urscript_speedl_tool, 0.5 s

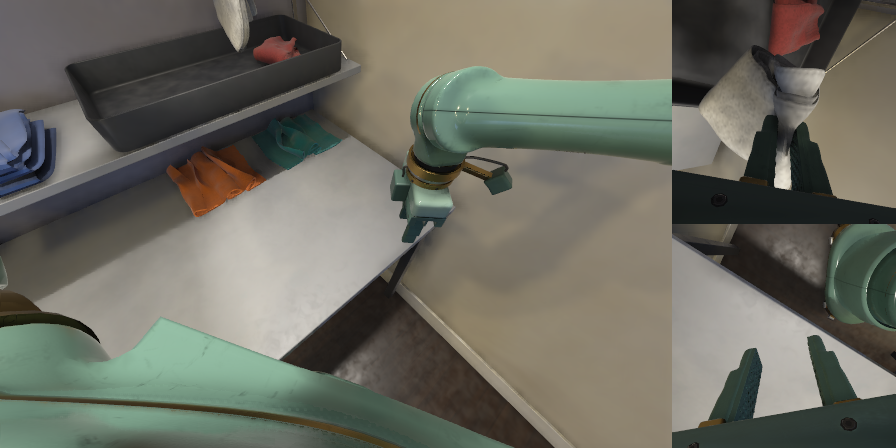R 127 351 249, 0 100 0, -7 0 -100, 41. L -218 91 614, 46 70 55, 38 -71 59, 12. Base. Head 17 54. Camera 565, 0 81 58, 100 0 0

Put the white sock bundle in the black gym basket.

speedl(in_tool([0.000, 0.000, 0.000, 0.00, 0.00, 0.00]), a=5) # right
rq_move(160) # right
speedl(in_tool([0.087, 0.019, 0.092, -0.14, -0.06, 0.18]), a=5) # left
rq_move(239) # left
set_base([0.000, 0.000, 0.000])
set_head([0.00, 0.00])
